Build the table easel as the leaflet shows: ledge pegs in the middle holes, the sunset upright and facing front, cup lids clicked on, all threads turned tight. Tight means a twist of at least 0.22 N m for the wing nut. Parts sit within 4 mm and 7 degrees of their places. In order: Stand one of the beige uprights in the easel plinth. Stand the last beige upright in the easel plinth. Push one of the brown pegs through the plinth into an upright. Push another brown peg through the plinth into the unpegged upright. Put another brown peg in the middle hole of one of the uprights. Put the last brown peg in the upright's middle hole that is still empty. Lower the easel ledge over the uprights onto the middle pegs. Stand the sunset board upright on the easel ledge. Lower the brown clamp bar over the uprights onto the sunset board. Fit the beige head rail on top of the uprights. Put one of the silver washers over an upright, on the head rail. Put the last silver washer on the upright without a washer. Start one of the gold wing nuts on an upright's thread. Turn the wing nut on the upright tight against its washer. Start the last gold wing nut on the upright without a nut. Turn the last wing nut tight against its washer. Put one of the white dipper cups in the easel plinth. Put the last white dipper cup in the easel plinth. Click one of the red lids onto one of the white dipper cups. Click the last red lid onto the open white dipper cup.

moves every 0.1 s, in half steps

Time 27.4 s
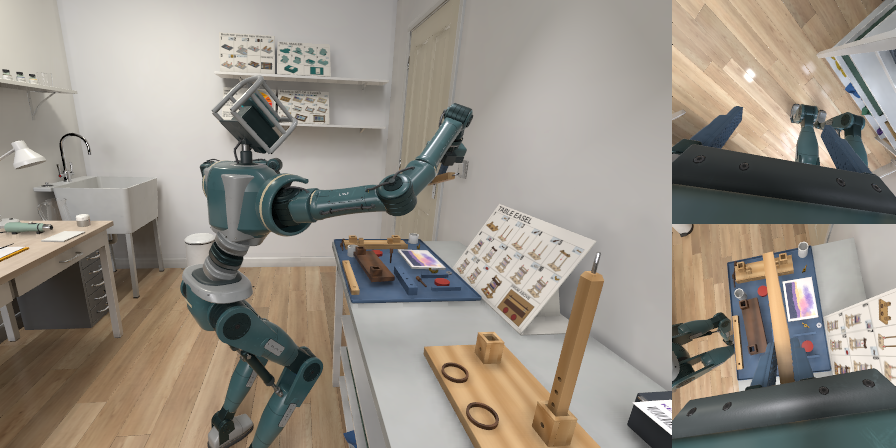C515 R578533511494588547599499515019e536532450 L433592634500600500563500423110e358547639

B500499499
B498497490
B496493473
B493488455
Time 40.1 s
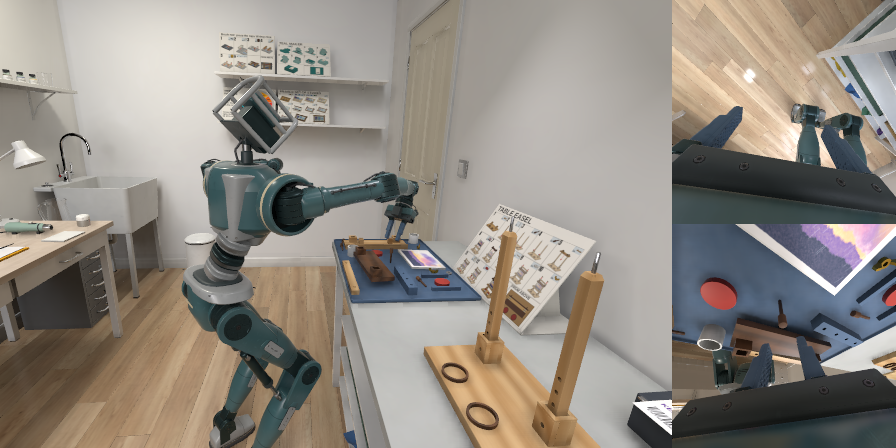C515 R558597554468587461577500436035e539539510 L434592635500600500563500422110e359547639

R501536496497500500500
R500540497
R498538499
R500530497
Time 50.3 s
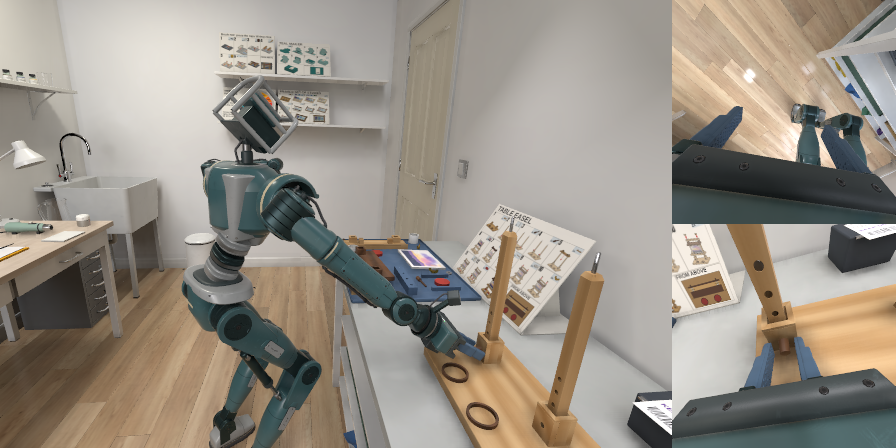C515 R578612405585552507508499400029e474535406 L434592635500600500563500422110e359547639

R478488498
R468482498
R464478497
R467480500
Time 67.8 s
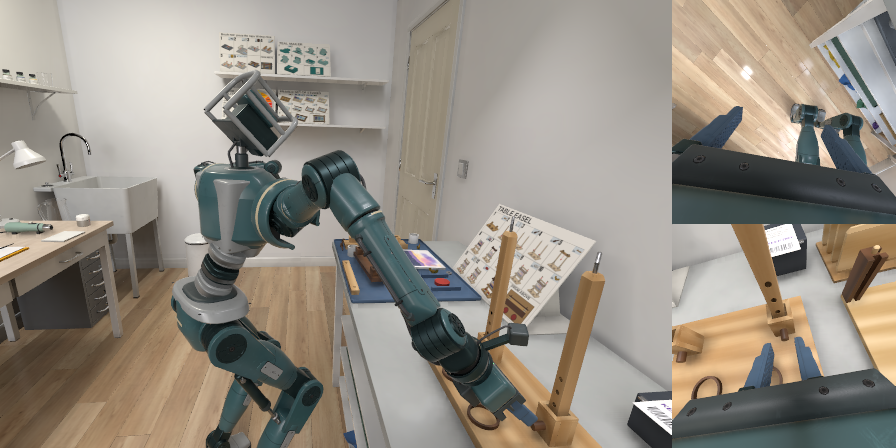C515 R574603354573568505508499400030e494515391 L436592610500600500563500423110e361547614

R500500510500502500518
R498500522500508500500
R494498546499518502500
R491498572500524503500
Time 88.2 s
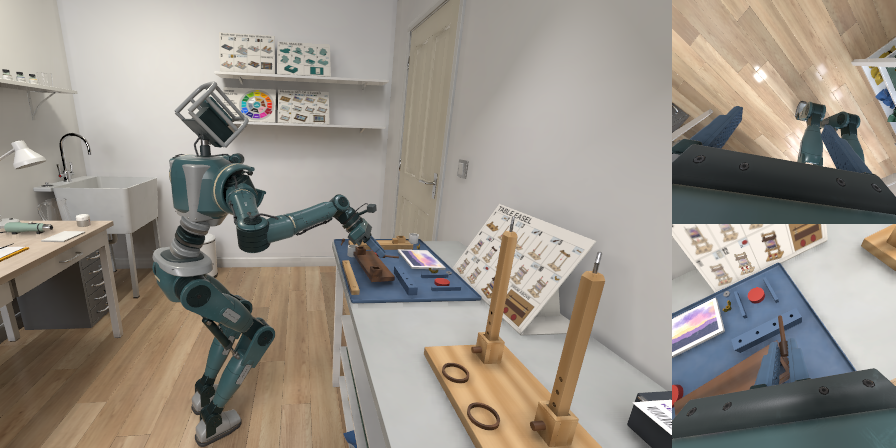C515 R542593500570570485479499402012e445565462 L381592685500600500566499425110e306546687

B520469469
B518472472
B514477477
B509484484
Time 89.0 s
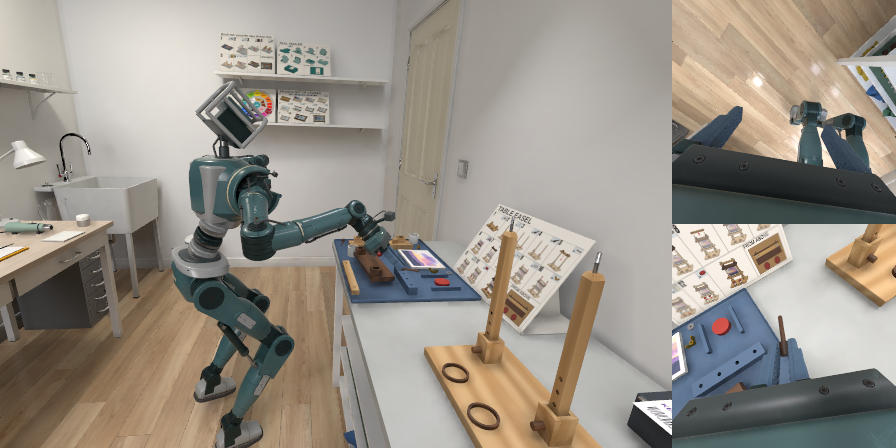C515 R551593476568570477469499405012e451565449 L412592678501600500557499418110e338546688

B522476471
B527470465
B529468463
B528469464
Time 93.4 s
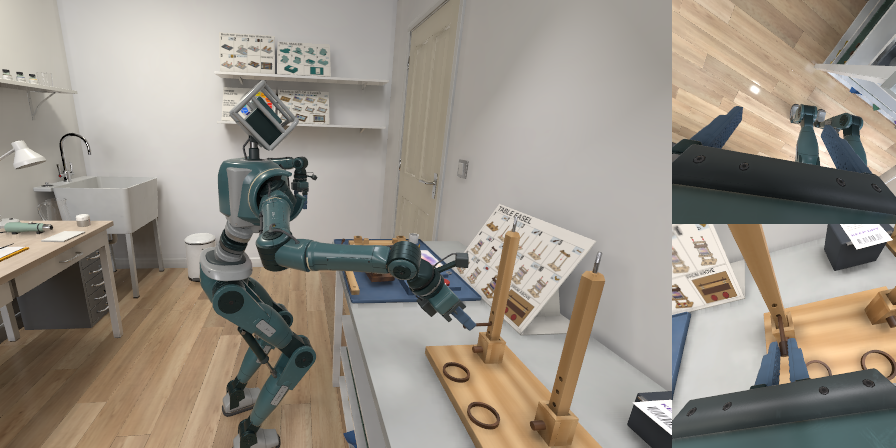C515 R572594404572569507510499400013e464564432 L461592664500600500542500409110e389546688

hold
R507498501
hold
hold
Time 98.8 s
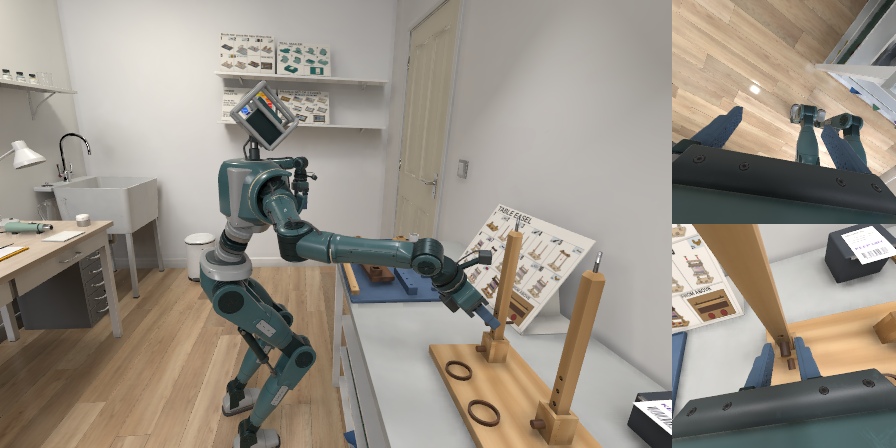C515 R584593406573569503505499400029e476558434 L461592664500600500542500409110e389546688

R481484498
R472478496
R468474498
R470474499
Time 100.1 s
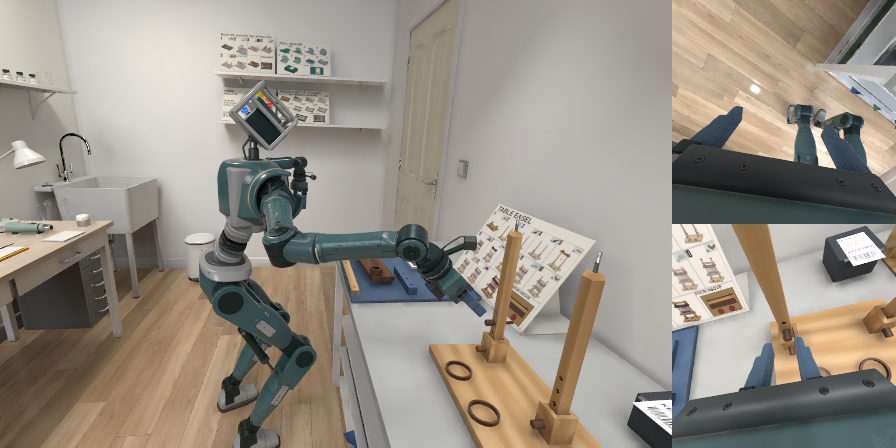C515 R576586407572569503505499400029e468561434 L459592665500600500542500409110e388546688

R499498502 B493518512
B491524516
B489528519
B488531521
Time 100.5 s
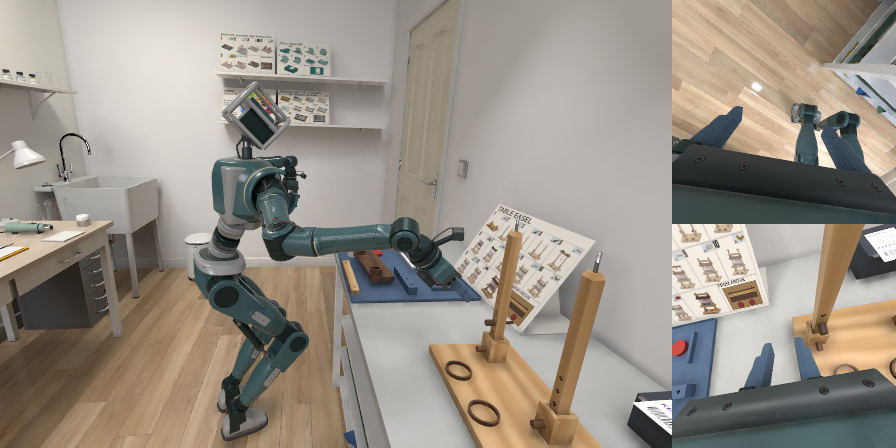C515 R575586422572569507510499400029e466561443 L447592674500600500546500411110e374546694

B487533522
B486534523
B486534523
B487533523
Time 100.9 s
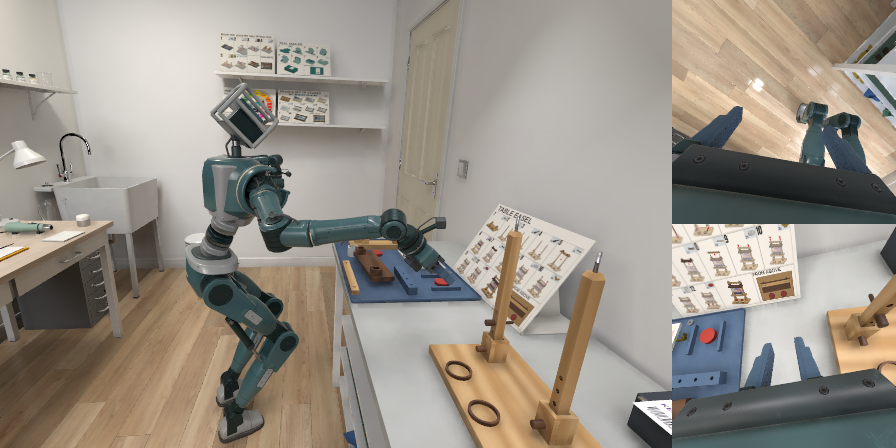C515 R572586444572569511516499401029e462561457 L427592686500600500552500415110e353546701

B488531521
B489527518
B491522515
B494517512
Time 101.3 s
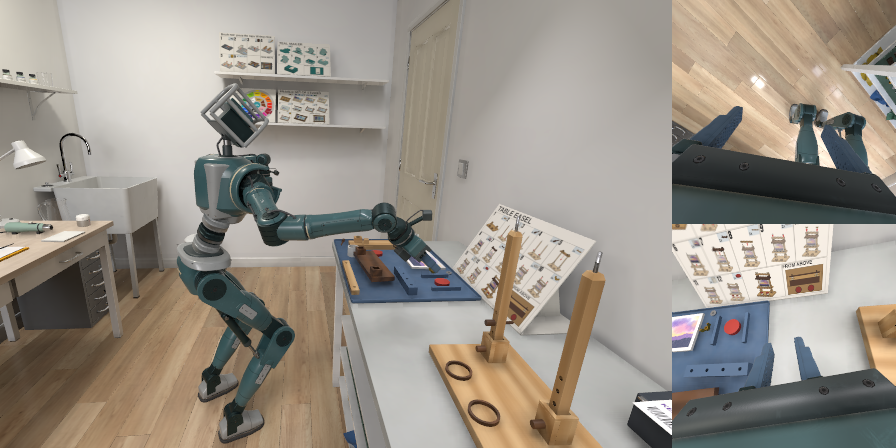C515 R569586463571569516522499403029e458561469 L408592696501600500557499418110e335546706

B496511508
B498505503
B499504502
B499507505
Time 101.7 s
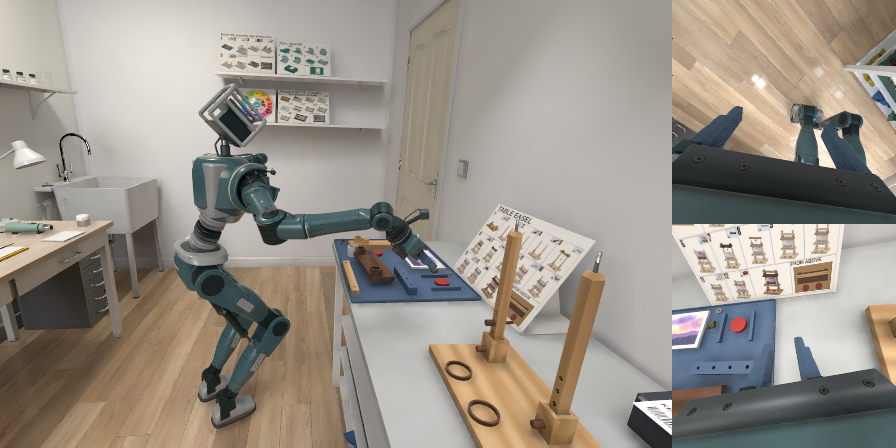C515 R568587467571569517524499403029e457561472 L405592698500600500558500419110e330546707

B498513509
B496520513
B495525516
B494529519
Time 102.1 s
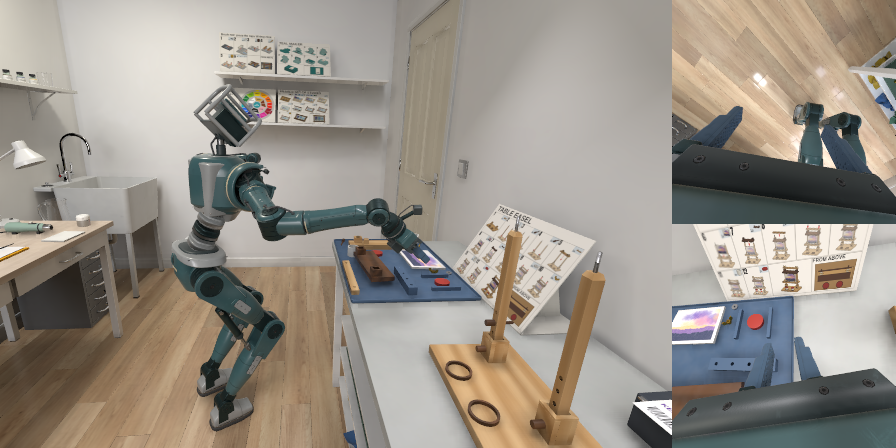C515 R566586481570569520528499404029e455561480 L393592705500600500562500421110e320546711

B493532521
B493535522
B493535522
B493535523
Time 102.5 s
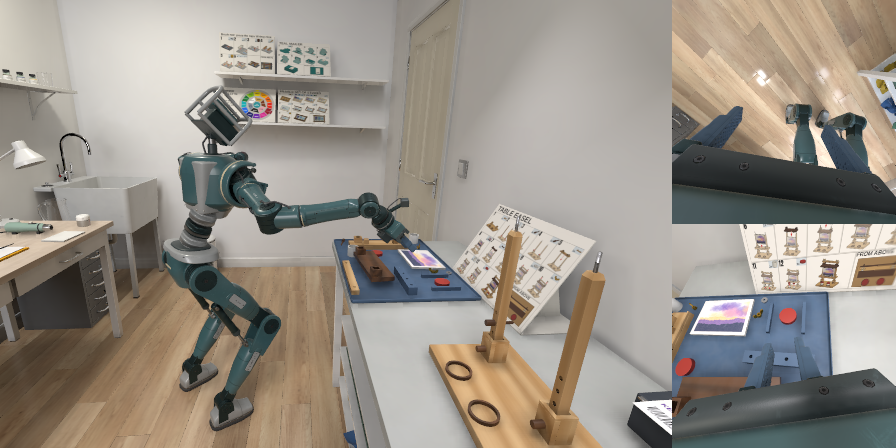C515 R561586504568569524534499406029e451561495 L374592716500600500567499426110e301546716

B493533522
B493531520
B494527518
B495522515
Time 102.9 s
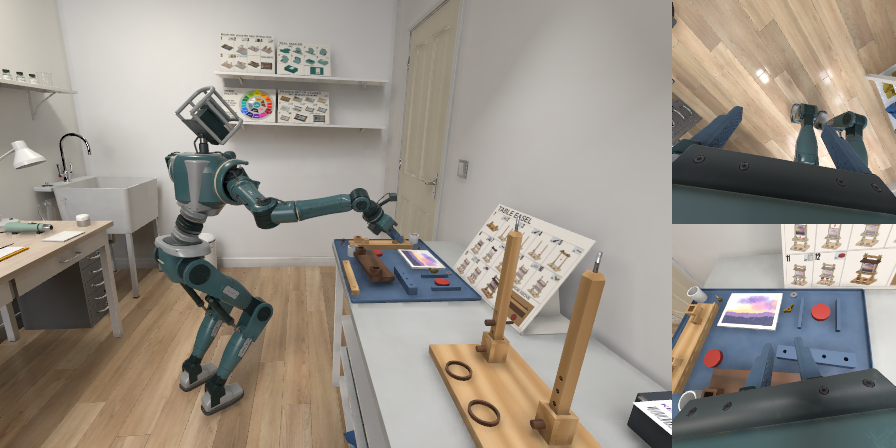C515 R556586523567569528540499408029e445561508 L356592723501600500571499430110e282546720

B497517512
B498512508
hold
hold
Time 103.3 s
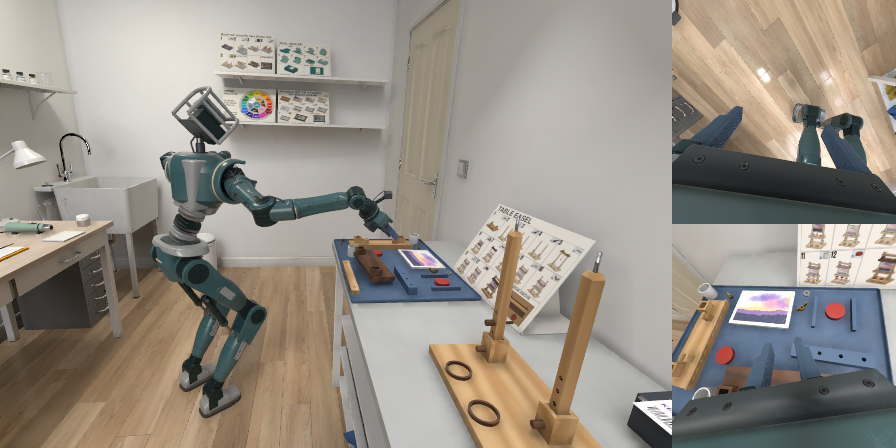C515 R554586529566569530541499409029e443561514 L350592726501600500572499431110e275546721

hold
hold
hold
R498500503500502500490
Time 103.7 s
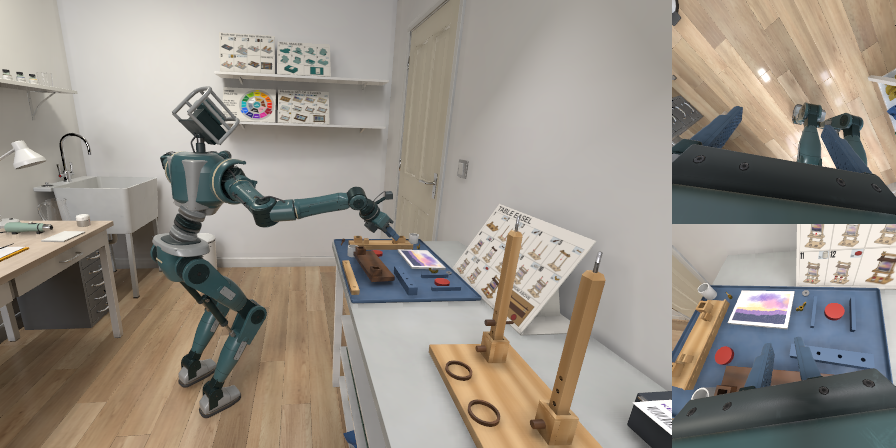C515 R554586529566569530541499409029e443561513 L350592726500600500572500431110e275546721

R495502509500506500500
R491504521499516502500
R488506531499524502500
R483510540500530500500
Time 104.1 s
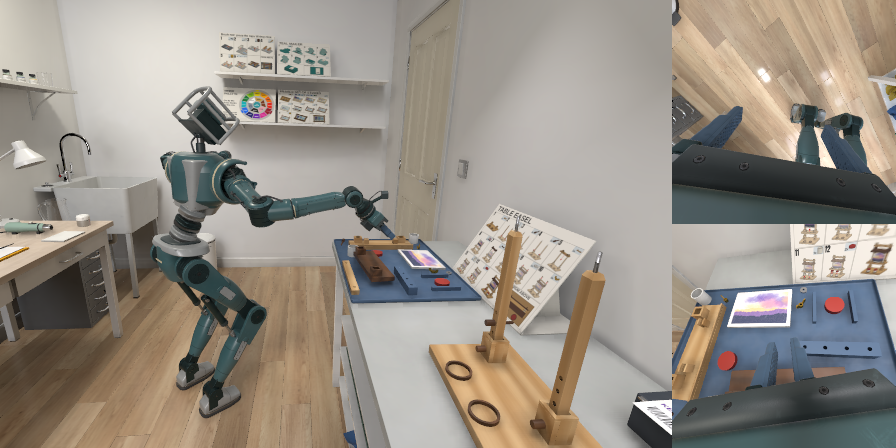C515 R552587533569569522531499405019e441561512 L350592726500600500572500431110e275546721

R482512545500536500500
R483512548500538503500e500496500
R482512549502536501500
R480510548502536501500
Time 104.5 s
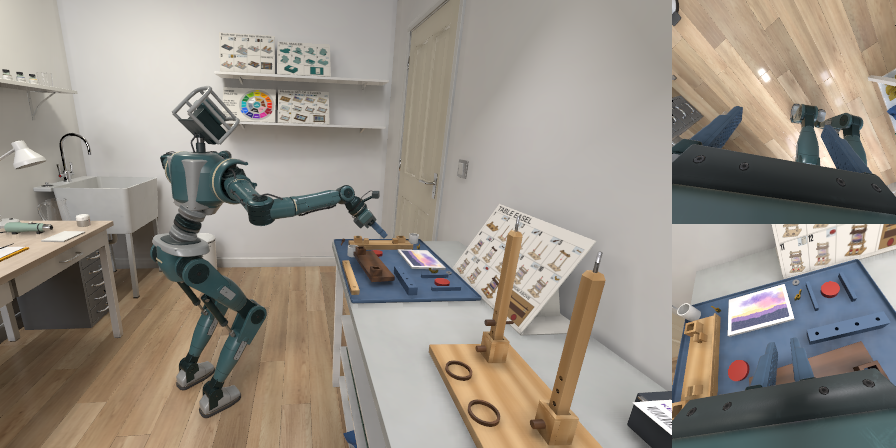C515 R547590544572569500502499400019e440560511 L350592726500600500572500431110e275546721

R480512545502538501500
R480512545502538501500
R478514547500538503500
R478512547500538503500
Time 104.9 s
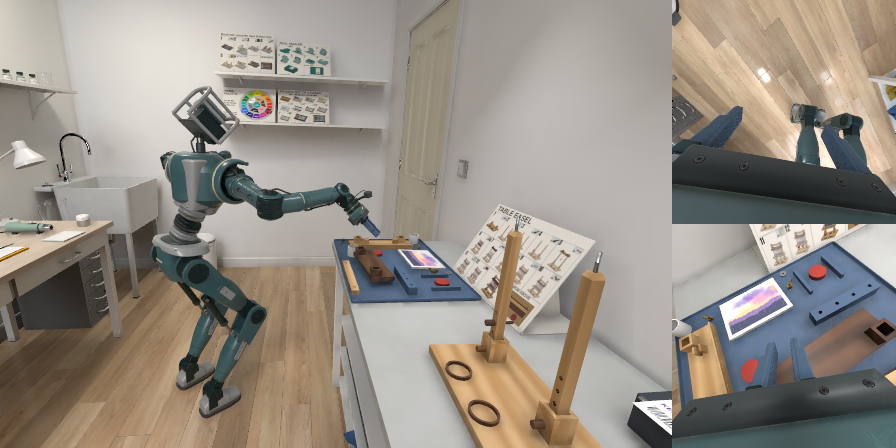C515 R543592554569570480473499404019e447556515 L350592726500600500572500431110e275546721

R478512547502538501500
R477514548502538501500
R477512548499538502500
R477512548500538503500
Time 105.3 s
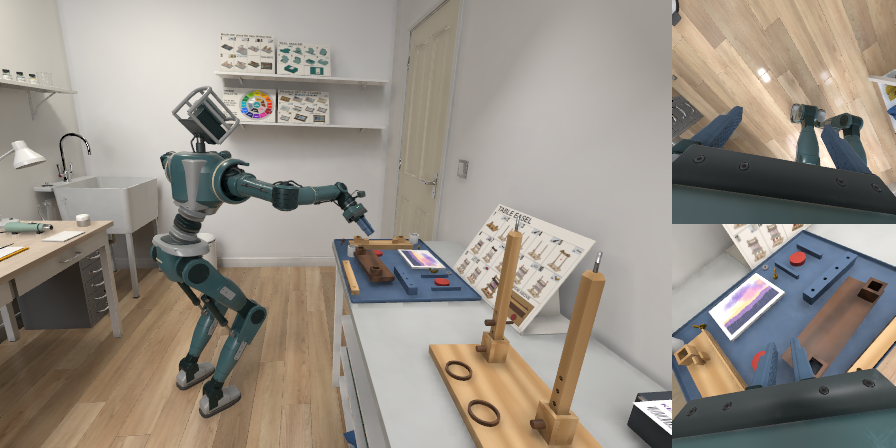C515 R538595565560570462447499415019e458551524 L350592726500600500572500431110e275546721

R477512548502538501500
R474512549502536501500
R474512549502536501500
R476512550502538501500
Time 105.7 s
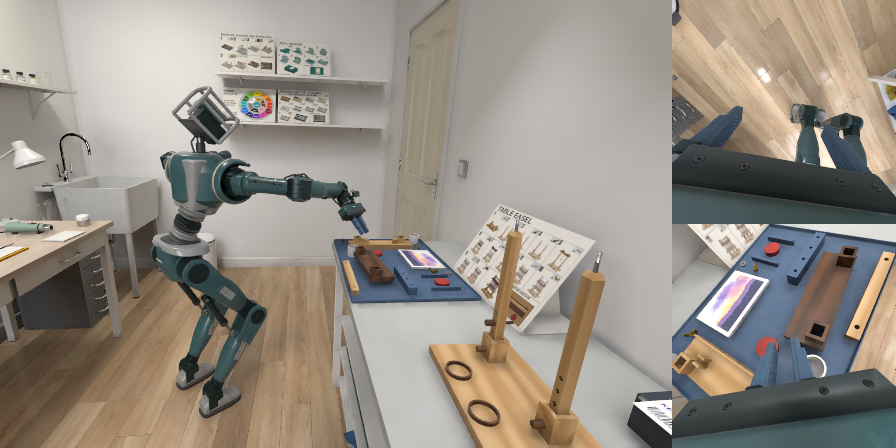C515 R533597575547571447426500433019e469546538 L350592726500600500572500431110e275546721

R476512550502538501500e539480577
R474512549502538501500e533482574
R474510549502536501500
R475514551502536501500
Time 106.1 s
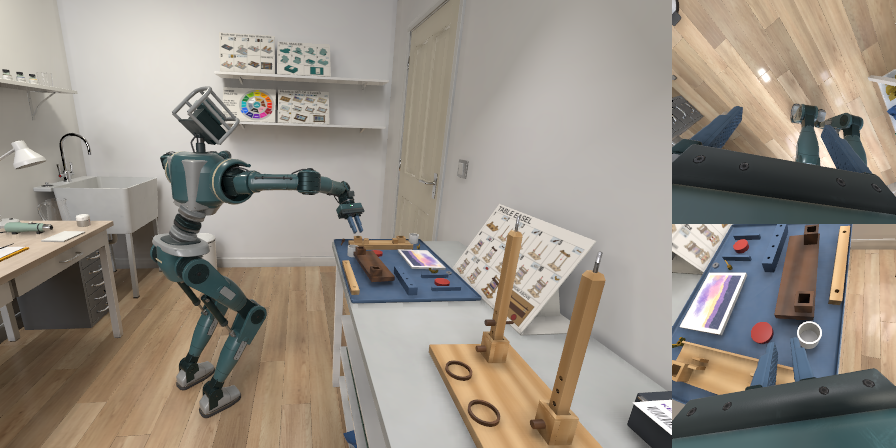C515 R527600586531571437410500456019e476543554 L350592726500600500572500431110e275546721

R475514551502538501500
R473512550502538501500
R472512552502536501500
R473512553502536501500e508506567
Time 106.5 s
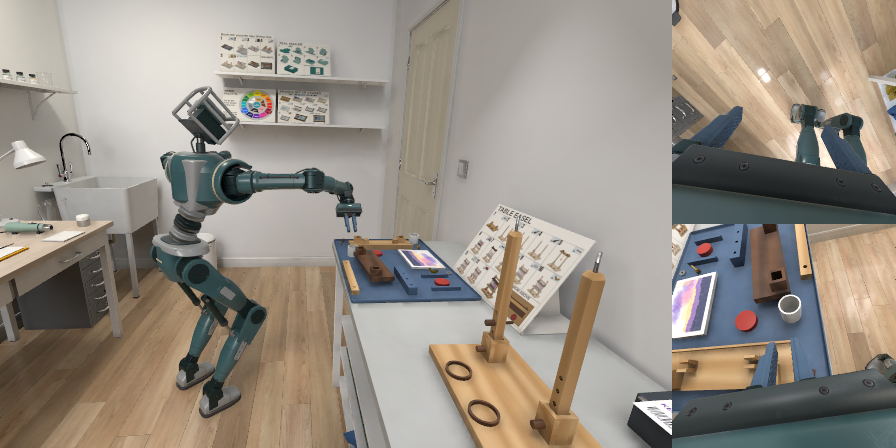C515 R521603597512572431401500483019e480544569 L350592726500600500572500431110e275546721

R473512553502536501500e504496569
R475512551502536501500e501496570
R476510553501536498500e498498570
R477510548501534498500e496502560
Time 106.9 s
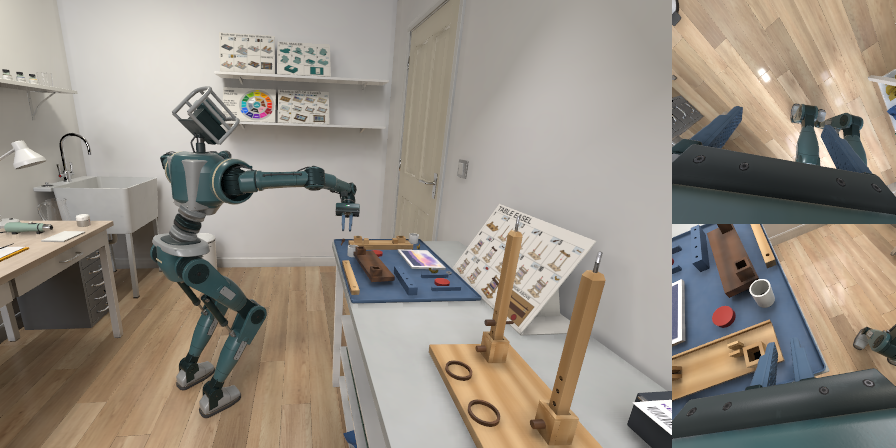C515 R516605608493572431401500510019e480544584 L350592726500600500572500431110e275546721

R479510542503528500500e496508548
R485508529502520501500
R493504515500510500500
R498500506500504500500
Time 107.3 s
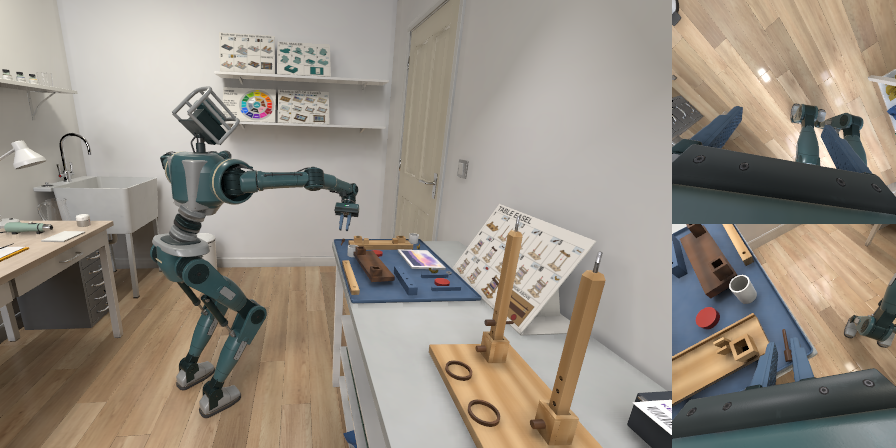C515 R513606614484573433403500523019e479545592 L350592726500600500572500431110e275546721

R499500502e498490506
hold
hold
hold
hold
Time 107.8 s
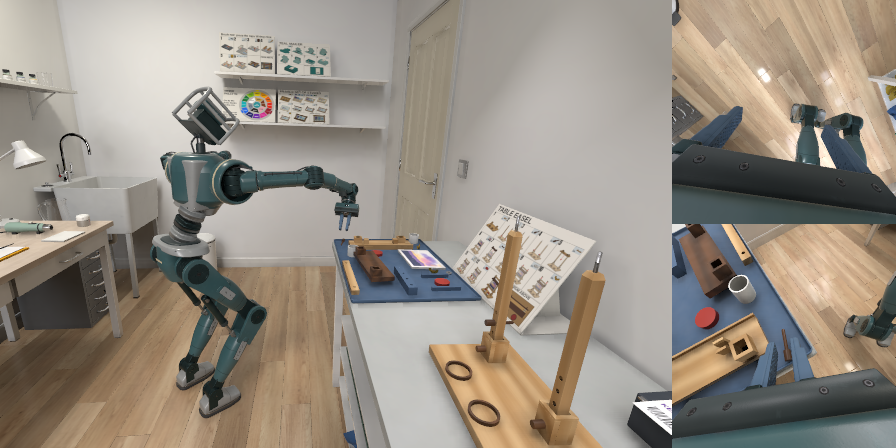C515 R513606614484573433403500523019e479544593 L350592726500600500572500431110e275547721

hold
R501504498
R501512498
R501526496
R501536496
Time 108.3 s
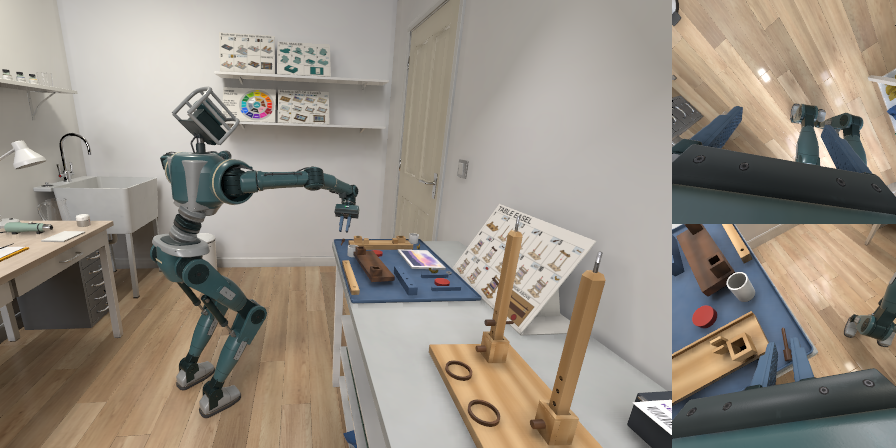C515 R513609613484573433403500523019e479545593 L350592726500600500572500431110e275547721

R501540496
R501538498
R500530500
R502522501
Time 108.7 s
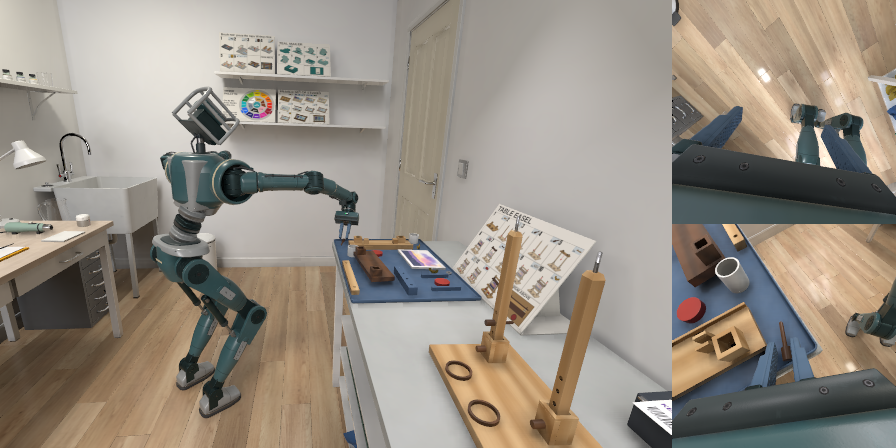C515 R514617613484573433403500523019e479550595 L350592726500600500572500431110e275547721

R500514500
R500506500
R500502500
R500500500501500498480
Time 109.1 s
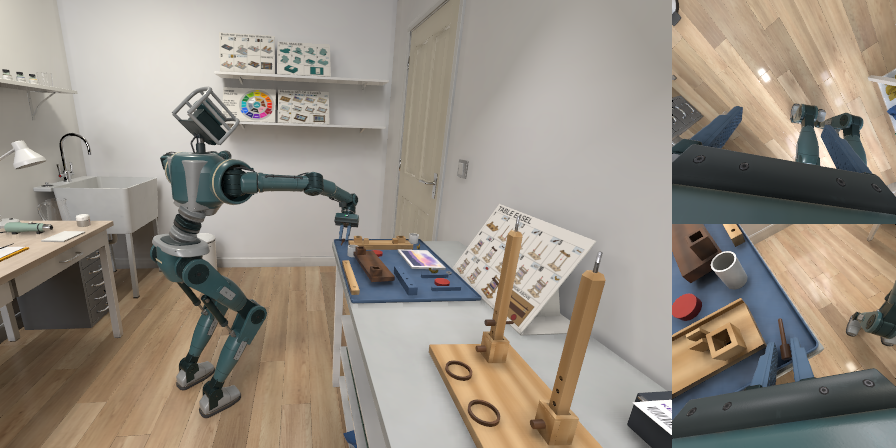C515 R514619613484573433403500523019e479551595 L350592726500600500572500431110e275547721

R500500500
R500500500500500500500
hold
hold
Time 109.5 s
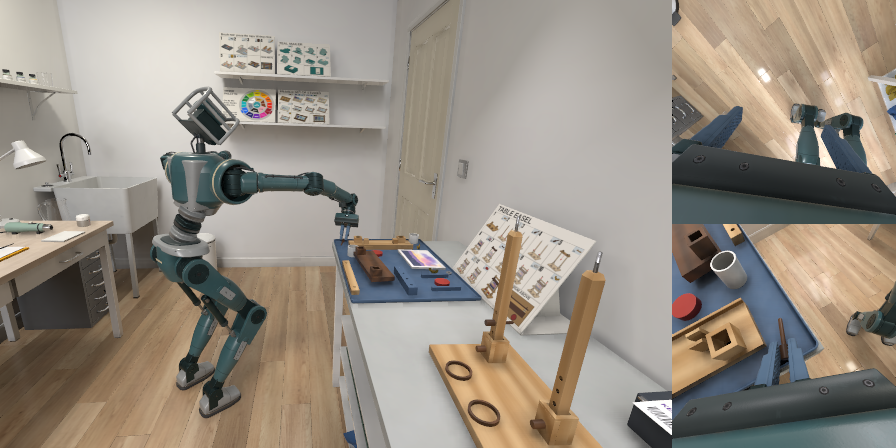C515 R514619613484573434403500523013e479551595 L350592726500600500572500431110e275547721

hold
R500496500
R500490500
R500476500
R500464497
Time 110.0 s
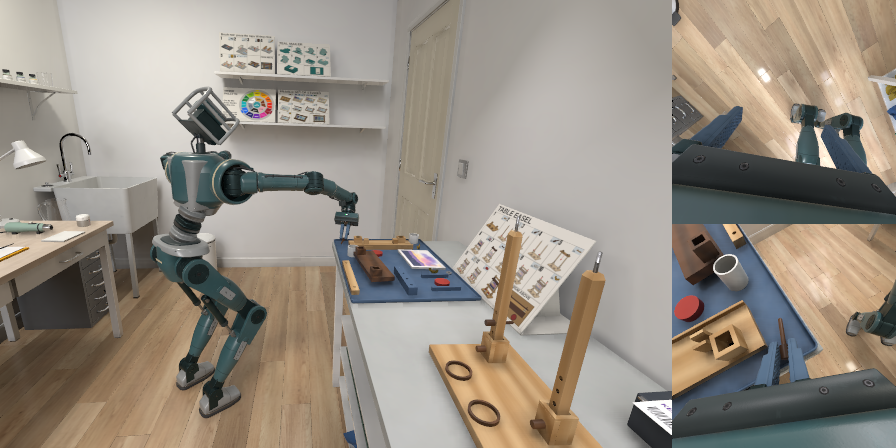C515 R514616613485573433403500523013e479549594 L350592726500600500572500431110e275547721

R501458486500496500500
R504458470499490502500
R505462448497482500500
R507468427497472500500
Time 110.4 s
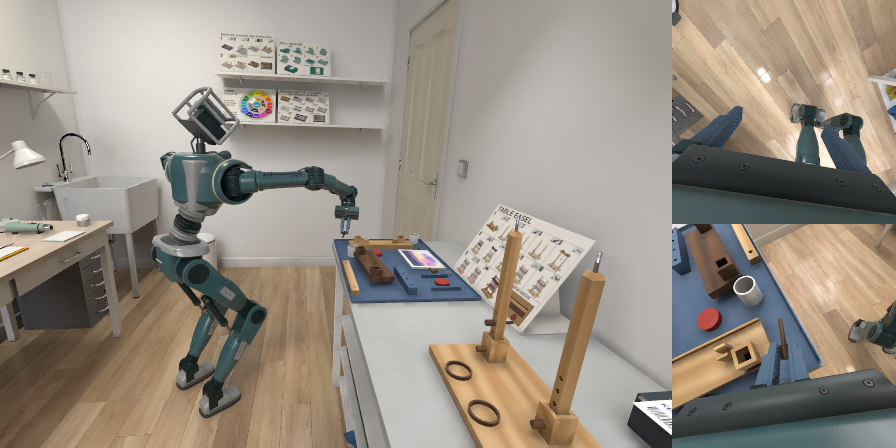C515 R514607606490573432401501515013e480543585 L350592726500600500572500431110e275547721

R507474414497466500500
R508476409497464500500
R509476411496464502500
R511478409497464500500
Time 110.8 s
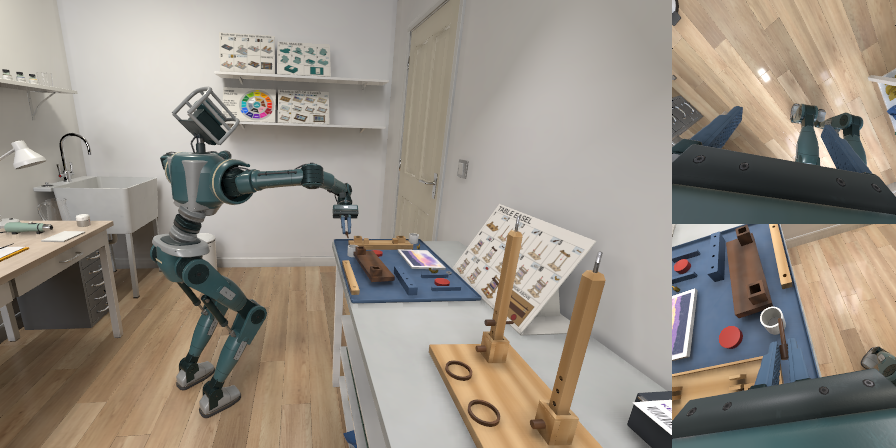C515 R516602587508571431401500489013e478539563 L350592726500600500572500431110e275547721

R508482409497464500500
R505488410497464500500
R504492411497464500500
R503494413500464500500
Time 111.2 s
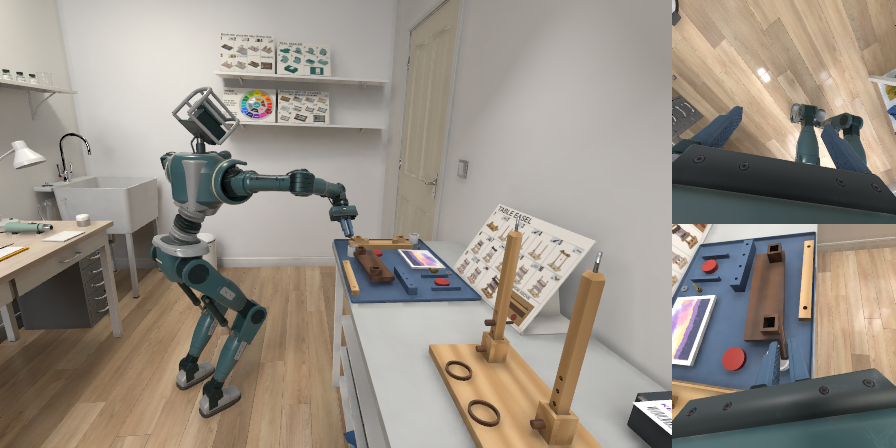C515 R517599570524571434406499465013e469543539 L350592726500600500572499431110e275547721

R504494411500464500500e425562395
R504494411498464499500e416556406
R504492411497464498500e406544416
R503490408497464498500
